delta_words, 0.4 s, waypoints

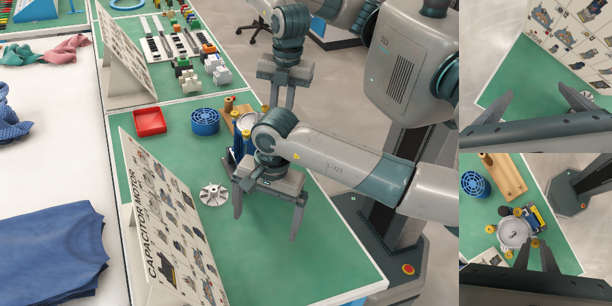R 134 582 804, 0 100 0, 94 0 -35, 24. L 82 671 531, -1 100 0, -89 -1 45, 122. Base. Camera 1621, 0 66 75, 100 0 0

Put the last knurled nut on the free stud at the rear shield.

R down 2 away 1 tipaway 0 close 4 L right 0 B500500500
